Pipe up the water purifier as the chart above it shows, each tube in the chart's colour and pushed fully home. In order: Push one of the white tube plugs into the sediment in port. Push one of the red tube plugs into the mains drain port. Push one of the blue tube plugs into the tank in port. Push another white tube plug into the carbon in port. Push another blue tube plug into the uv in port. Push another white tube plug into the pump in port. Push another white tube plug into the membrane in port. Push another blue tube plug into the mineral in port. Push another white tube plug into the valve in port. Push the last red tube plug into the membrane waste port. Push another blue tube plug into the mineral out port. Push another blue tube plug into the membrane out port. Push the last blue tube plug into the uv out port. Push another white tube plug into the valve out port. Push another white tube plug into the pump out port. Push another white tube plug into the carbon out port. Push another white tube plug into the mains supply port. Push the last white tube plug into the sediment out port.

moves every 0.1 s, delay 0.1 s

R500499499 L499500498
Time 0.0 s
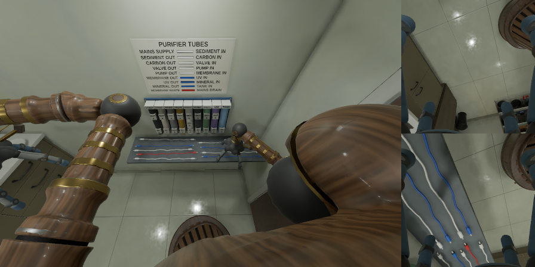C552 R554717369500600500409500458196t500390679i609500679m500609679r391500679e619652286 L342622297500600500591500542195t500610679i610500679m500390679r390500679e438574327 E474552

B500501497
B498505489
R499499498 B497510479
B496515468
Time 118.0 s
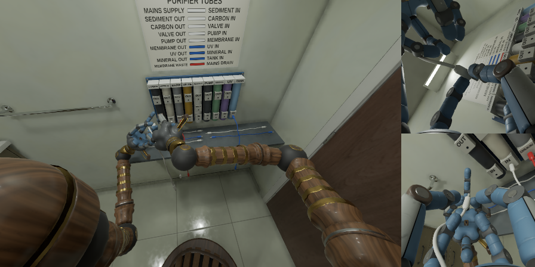C544 R452609372451526583506596473040t500470679i530500679m500530679r470500679e587611324 L437620384574435518563576514007t500513677i615500677m497487677r382500676e419679274 E515544

R501499499
hold
L503499498
hold
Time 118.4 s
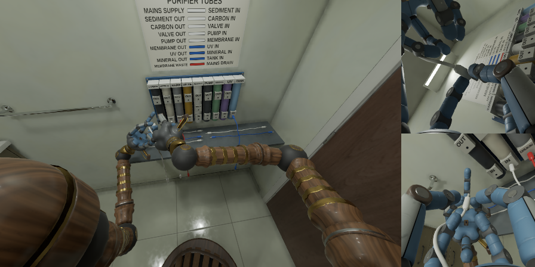C544 R452609372451526583506596473040t500470679i530500679m500530679r471500679e588611324 L437620384574435518563576514007t500513677i615500677m497487678r384500677e419679274 E515544

hold
Rr500500499
hold
Lt499483490m507526482
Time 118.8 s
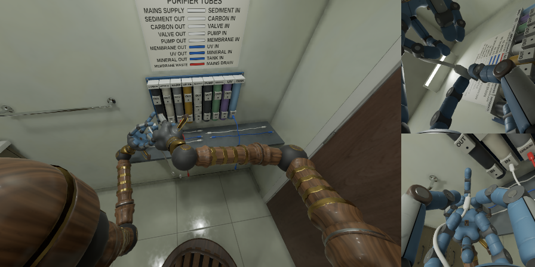C544 R452609372451526583506596473040t500470679i530500679m500530679r471500679e587611324 L438620384574435518563576514007t500513677i615500677m497487678r384500677e419679273 E515544

Rr499500500
hold
Lt499483489
R501499499500500501500r498500501
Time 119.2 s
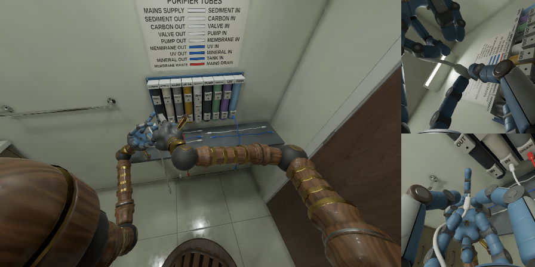C544 R452609372451526583506596473040t500470679i530500679m500530679r471500678e588611324 L438620384574435518563576514007t500514678i615500677m498487678r384500677e419679273 E515544

hold
Lt499483489
Lt499483489
Lt499483489
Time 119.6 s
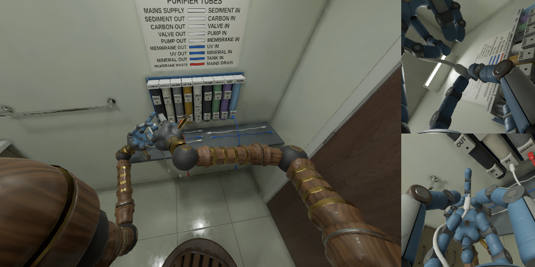C544 R452609372451526583505596473040t500470679i530500679m500530679r470500679e588612324 L438620384574435518563576514007t500514678i615500677m498487678r384500677e419679273 E515544

Lt499483489
Lt498483489
Rr499499501 Lt498483489
Lt498483489
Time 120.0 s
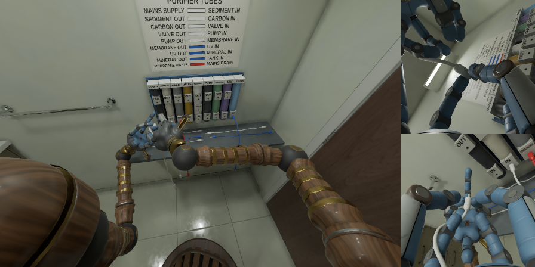C544 R452609372451526583505596473040t500470679i530500679m500530679r470501679e588612324 L438620384574435518563576514007t500514678i615500677m498487678r384500677e419679273 E515544

Lt498483489
Lt498483489
Lt499483489m507525482
Rr500499500 Lt498483489
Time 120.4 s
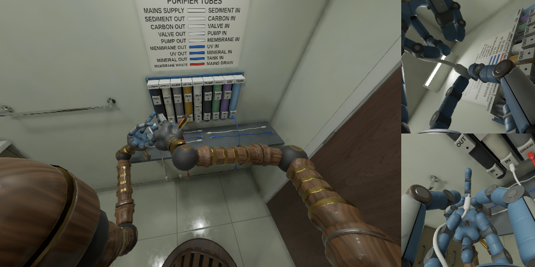C544 R452609372451526583505596473040t500470679i530500679m500530679r470500679e588612324 L438620384574435518563576514007t500514678i615500677m498487678r384500677e419679273 E515544

Lt498483489
Lt498483489m506525483
Lt498483489
Lt498483489
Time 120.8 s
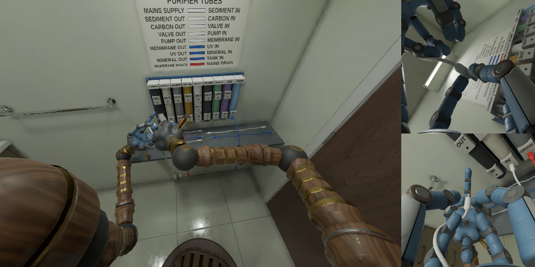C544 R452609372451526583505596473040t500470679i530500679m500530679r470500679e588612324 L438620384574435518563576514007t500514678i615500677m499487677r384500677e419679273 E515544

Lt498483489
Rr499498499 Lt498483489
Lt498482488
Lt498482488
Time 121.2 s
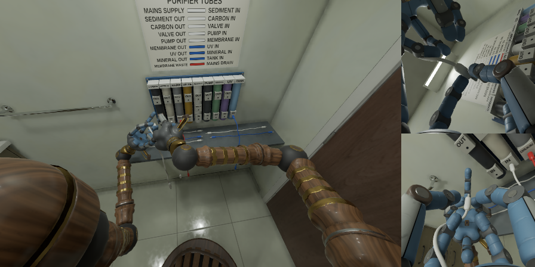C544 R452609372451526583505596473040t500470679i530500679m500530679r471500679e588612324 L438620384574435518563576514007t500514678i615500677m499487677r384500677e419679273 E515544

Lt498483488
Rr499499501 Lt498483488
Lt498482489
Rr499499501 Lt498482489
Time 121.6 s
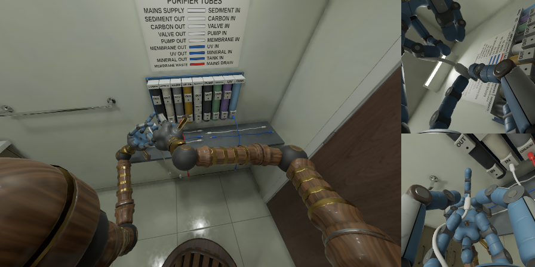C544 R452609372451526583505596473040t500470679i530500679m500530679r471500678e588612324 L438620384574435518563576514007t500514677i615500677m499487677r384500677e419679273 E515544

R497500500499500500500 Lt498482489
R492503502497501500500 Lt498482489
R488506505497502499500t500502500i498500500m500498500r501500500 Lt498482489
R484509508497502499500t500503498i495500498m500495498r504501498 Lt498482489m506524484
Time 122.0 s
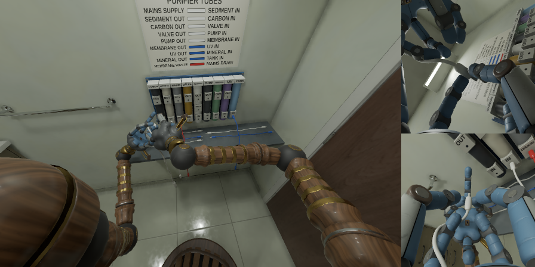C544 R450610373451528583505596471040t500470679i530500679m500530679r470499679e585611325 L438620384574435518563576514007t500514678i615500677m500487677r384500677e419679274 E515544

R484510508497501500500t500502500i498500500m500498500r502501500 Lt498481488
R486510506t500501500i499500500m500499500r501500500 Lt498481487m504522485
R491508505500501500500t500504499i494500498m500494498r506500498 Lt498481487
R493506503t500499500i501500500m500501500r499500500 Lt500489493m497517488
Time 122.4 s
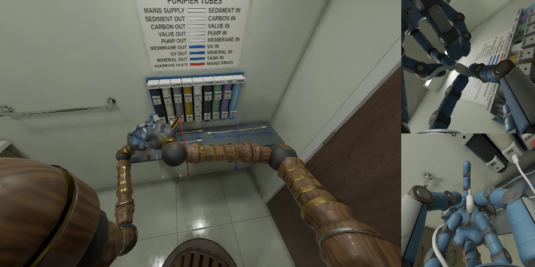C544 R444615376453531583506594468035t500473678i528500678m500527678r473500678e579612326 L438620384574435518563576514000t500508674i615500677m503494673r384500677e419679273 E515544

R496503500t500502499i497500499m500497499r502500499 Lm496517488
R499500499t500505498i493500497m500493497r505500498 Lt500506505i531500480m497493506r470500480
Rt500503501i498500501m500498501r500500502 Lt500503504m497495506
Rt500501502i500500502m500504502r499500503 Lt500501503
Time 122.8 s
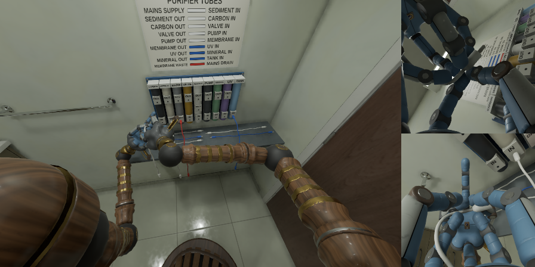C544 R441617378454531583506594468028t500476677i523500677m500523677r477500676e576613326 L438620384574435518563576515000t500509676i623500674m502494674r377500674e419679273 E515544

Rt500501502i500500503r499500503 Lt500497501m499502501
Rt500504500i497500501r502500501 Lt500496501m500505500
Rt500505500i495500500r503500501 Lt500496500m500506501
Rt500505500i494500500r504499501 Lt500494500m500506501
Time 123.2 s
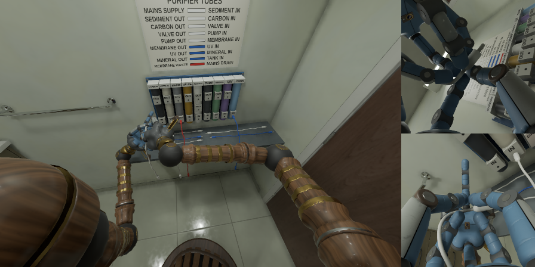C544 R441617378454531583505594468028t500479679i522500679m500527679r479501678e576613326 L438620384574435518563576515000t500509679i645500658m500491679r355500658e419679273 E515544

Rt500505500i495500500r504499501 Lt500493500m500508499
Rt500505500i494500500r505499500 Lt500489493i499500501m500518491r503500503
Rt500505500i494500500r505500500 Lt500480487i495500504m500530483r507500506
Rt500506499i494500499r505500500 Lt500476482i491500507m500537476r508500506
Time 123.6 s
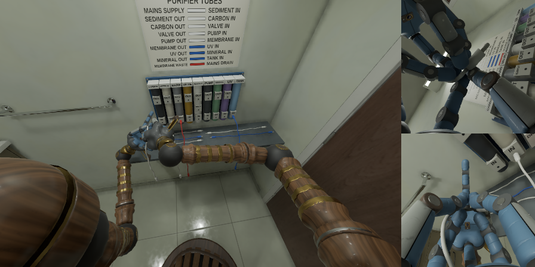C544 R441617378454531583505595468023t500484679i516500679m500527679r485500679e576613326 L438620384574435518563576515000t500507682i645500659m500493682r355500658e419679273 E515544

Rt500506499i494500499r504500500 Li492500506r508500506
Rt500507499i494500499r504499500 Li492500506r508500506
Rt500507499i493500501r504499500 Lt500475484i492500505r508500505
Rt500509499i492499501r505499501 Li492500505r508500505
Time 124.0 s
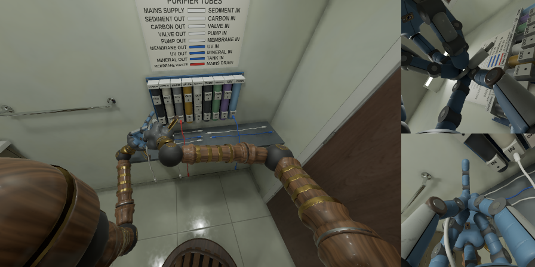C544 R441617378454531583505595468020t500488681i511501680m500527679r490501679e576613326 L438620384574435518563576515000t500508681i635500666m500496681r365500666e419679273 E515544

Rt500510498i491499499r507499501 Li492500505r508500505
Rr508498499 Li492500505r508500505
Rt500512494i489498495m500495498r509498494 Li491500505r509500505
Rt500516492i483498491m500489495r514497490 Li493500504r509500504
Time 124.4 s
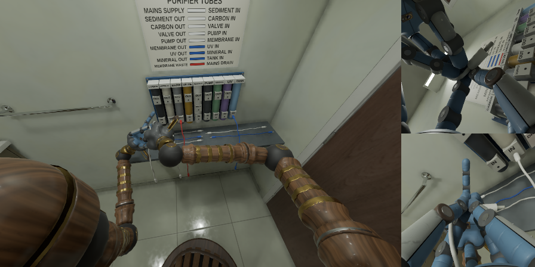C544 R441617377454531583505595468018t500489683i508502683m500527679r491503682e576613326 L438620384574435518563576515000t500509681i625500672m500496681r375500672e419679273 E515544

Rt500519490i477498488m500485493r519497487 Li495500502r507500503
Ri478497488 Li496500501m500534477
Li497500501
Rr519496489 Li498500501
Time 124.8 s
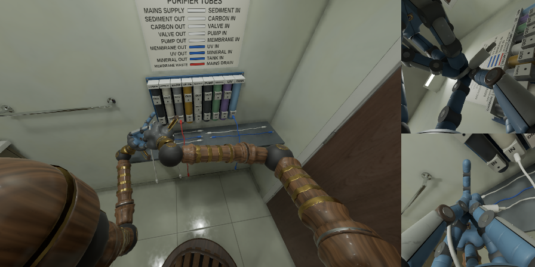C544 R441616378454531583505595468006t500491682i507504683m500517674r492504680e576613326 L438620384574435518563576515000t500509681i617500676m500496681r384500676e419679273 E515544

hold
hold
Rm500495498
hold
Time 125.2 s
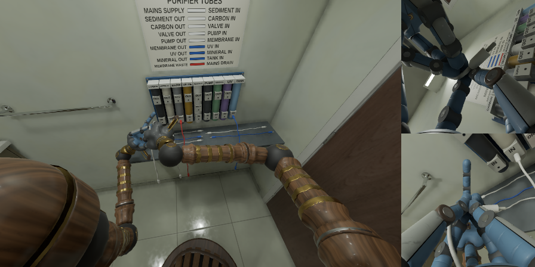C544 R441616378454531583505595468006t500491682i507504683m500517674r492504681e576613326 L438620384574435518563576515000t500509681i616500677m500496681r384500677e419679273 E515544

hold
Rt500518491r519496489
hold
hold
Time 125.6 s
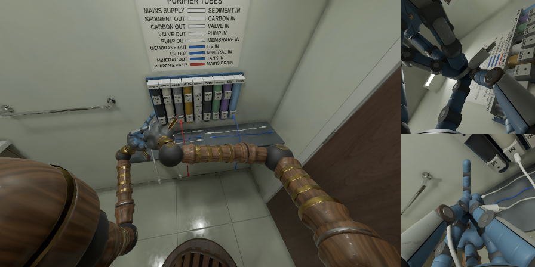C544 R441616378454531583505595468006t500491683i507504683m500517675r492504681e576613326 L438620384574435518563576515000t500509681i616500677m500496681r384500677e419679273 E515544

Ri478496488m500494497r520496489
hold
Rr520496489
hold
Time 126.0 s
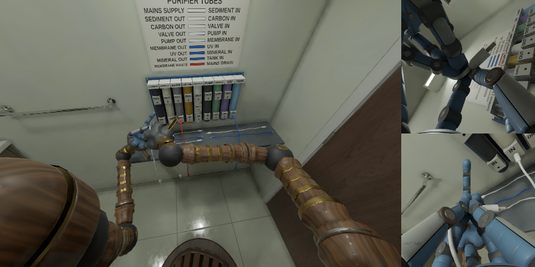C544 R441616377454531583505595468006t500492683i507504683m500517675r492504681e576613326 L438620384574435518563576515000t500509681i615500677m500496681r384500677e419679273 E515544

hold
hold
hold
hold
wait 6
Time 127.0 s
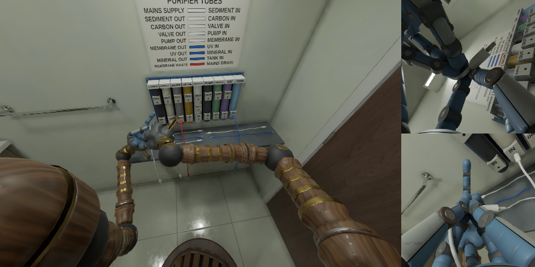C544 R441616377454531583505595468006t500492683i507504683m500517675r493504681e576613326 L438620384574435518563576515000t500509681i615500677m500496681r384500677e419679273 E515544

hold
hold
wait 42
R501501499498500499500
R501500499496500499500
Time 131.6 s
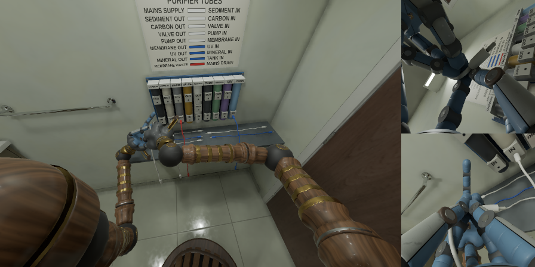C544 R441616377454531583505595468006t500492683i507504683m500517675r493504681e576613326 L438620384574435518563576515000t500509681i615500677m500496681r384500677e419679273 E515544

R500499500493500498500
R500499500491500497500
R500500500490500496500
R500500500489500496500 Lt500474483
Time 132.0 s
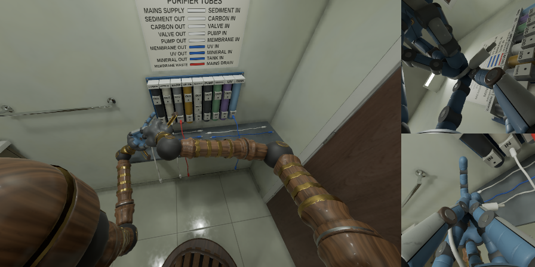C544 R441616378455541579508591458006t500492683i507504683m500517675r493504681e575609328 L438620384574435518563576515000t500509681i615500677m500497681r384500677e419679273 E515544

R500500501488500496500
R500500501488500496500
R500501501488500496500
R500501501488500496500
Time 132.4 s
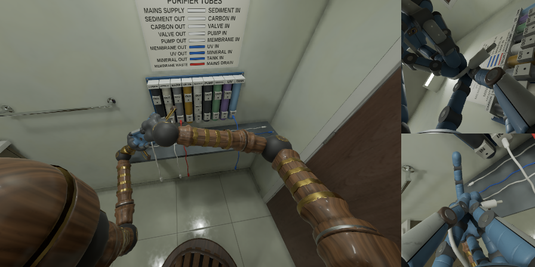C544 R441615378457555572513582445006t500492683i507504683m500517675r493504681e572604330 L438620384574435518563576514000t500510681i615500677m499497681r384500677e419679273 E515544

R500502500490500496500
R500502500492500497500 Lt500497497i506500497m501498500r494500498
R500503500494500498500 Li516500491m501495498r484500492
R500503499496500498500 Lt500497497i521500488r480500488
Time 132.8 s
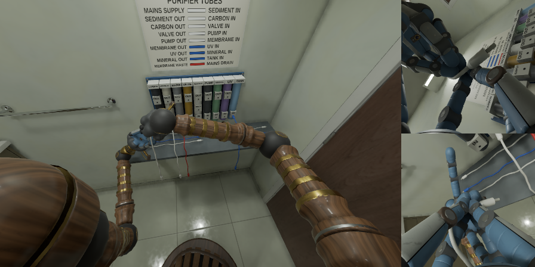C544 R441615378460565564516574435006t500492683i507504683m500517675r493504681e570599331 L438620384574435518563576514000t500512682i619500676m499498680r380500675e419679273 E515544

R500504499497500499500 Lt500487494m501508496
Lt500480489i505500497m501521490r496500497
Lt500473484i496500503m501530482r507500504
Li493500505m501530480r508500505
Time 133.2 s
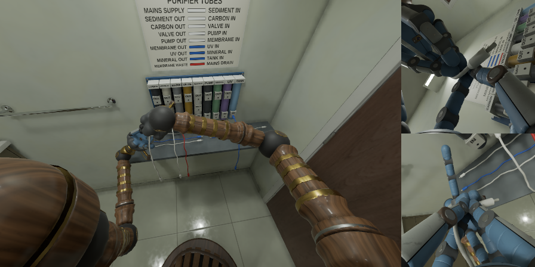C544 R441615378460567563516573433006t500492683i507504683m500517675r493504681e569598332 L437620384574435518563576515000t500512682i634500667m499499679r365500666e419679273 E515544

Li492500505r508500505
Lt500471482r508500504
Li496500502m501529480r508500504
Li495500503r507500504
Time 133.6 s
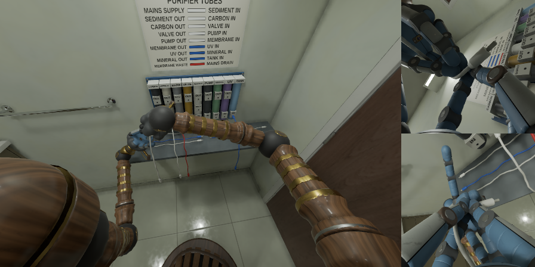C544 R441615378460567563517573433006t500492683i507504683m500517675r493504681e569598332 L437620384574435518563576515000t500513682i626500672m499501679r376500672e419679273 E515544

Li495500503r505500503
Lr505500503
Li498500501
hold
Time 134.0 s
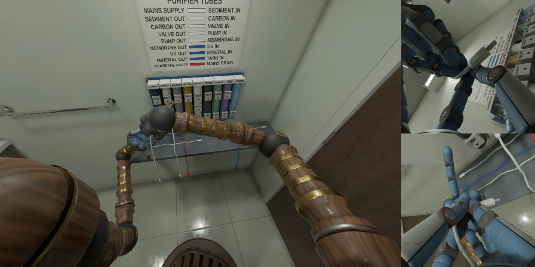C544 R441615378460567563517573433006t500492683i507504683m500517675r493504681e569598332 L437620384574435518563576515000t500513683i621500675m499501679r383500676e419679273 E515544

Li499500500
Li499500500
Li498500500
Li497500501
Li497500501
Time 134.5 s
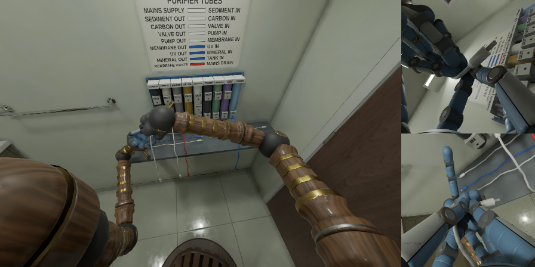C544 R441615378460567563517573433006t500492683i507504683m500517675r493504681e569598332 L437620384574435518563576515000t500513683i619500676m499501679r384500677e419679273 E515544

hold
hold
hold
hold
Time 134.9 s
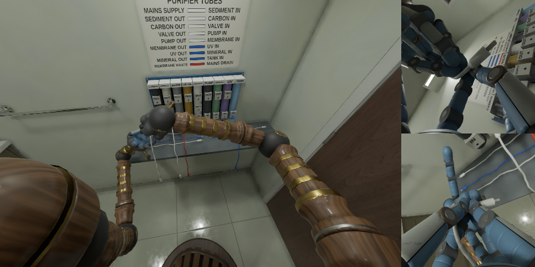C544 R441615378460567563517573433006t500492683i507504683m500517675r493504681e569598332 L437620384574435518563576515000t500513683i616500677m499501679r384500677e419679273 E515544

hold
hold
hold
hold
hold
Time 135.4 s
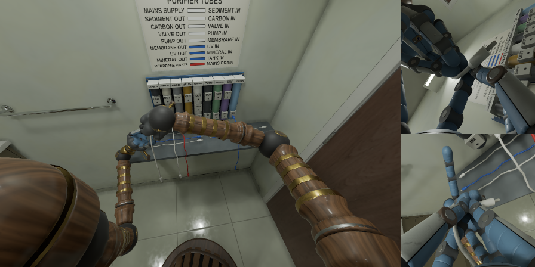C544 R441615378460567563517573433006t500492683i507504683m500517675r493504681e569598332 L437620384574435518563576515000t500513683i616500677m499501679r384500677e419679273 E515544

hold
hold
hold
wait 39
R500500498
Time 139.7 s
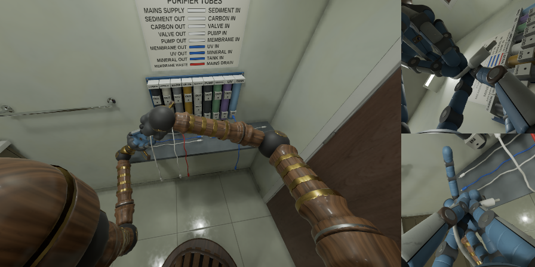C544 R441615378460567563517573433006t500492683i507504683m500517675r493504681e569598332 L437620384574435518563576515000t500513683i616500677m499501679r384500677e419679273 E515544

R499497498500500500500 L502497499500500499500
R498496498 L501498499
R498495498
R497493498 L501500499t500480487i506500497m501517488r492500496
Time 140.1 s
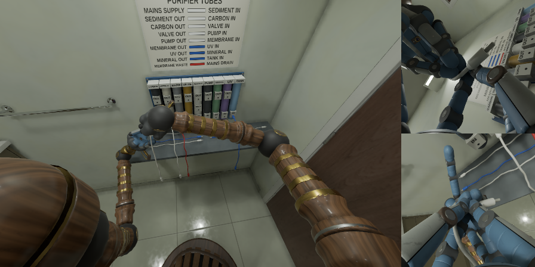C544 R441614378460567563517573433005t500492683i507504683m500517675r493505681e568598332 L438620384574435518564576515000t500513682i616500677m499500679r384500677e419679273 E515544

R496491497 L501500499t500500495i519500490m501494497r481500489
R496491496 Lt500512498i519500489m501485497r476500485
R497492496 Lt500513499i519500487m501476501r484500489
R497493497 Lt500508500i514500489m501480503r487500490
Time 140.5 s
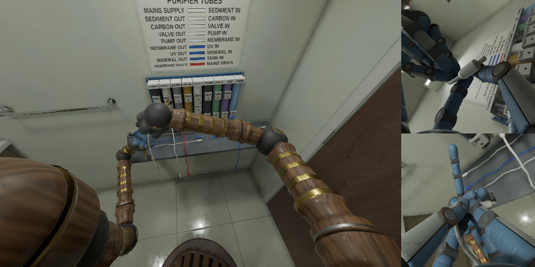C544 R439611377460567563517572433005t500492683i507505683m500517675r493505681e566596333 L438620384574435518564576514000t500516679i632500669m499496676r367500668e419679273 E515544

R497492498 Lm501487502
R497492498 Li506500495m501493501
R497492497m500494497
R497492497 Li502501498
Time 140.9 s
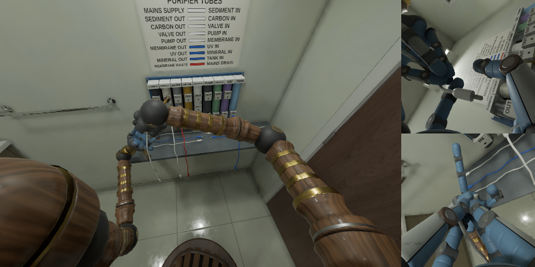C544 R437609377460567563517572433005t500492683i507505683m500517675r493505681e564594333 L438620384574435518564576514029t500524679i645500658m500475679r355500658e419679273 E515544

R497492497
R497492497 Lm500501500
R497492497 Lm500502499
R497492497 Li500499500m500503499
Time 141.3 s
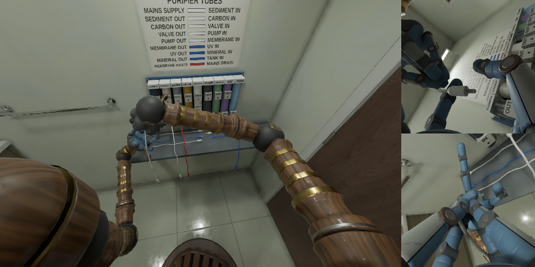C544 R435605376460567563517572433005t500492682i507505683m500517675r493505681e562592334 L438620384574435518564576514032t500524679i646500657m500472680r354500658e419679273 E515544

R497492497 Lm501504499
R497493497
R498494497 Lm501503499
R499495498
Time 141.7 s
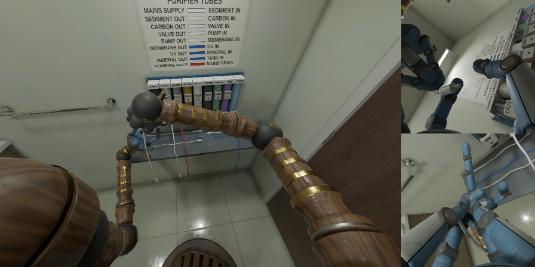C544 R434603375460567563517572433005t500492682i507505683m500517675r493505681e560590334 L438620384574435518564576514029t500524679i646500657m500475679r354500658e419679273 E515544

R500496498
hold
R500499499 Lm500501500
hold
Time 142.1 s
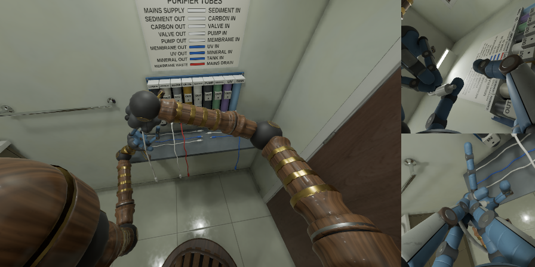C544 R433601375460567563517572433005t500492682i507505683m500517675r493505681e559589334 L438620384574435518564576514028t500524679i646500657m500477678r354500658e420679273 E515544

hold
hold
hold
R502499498
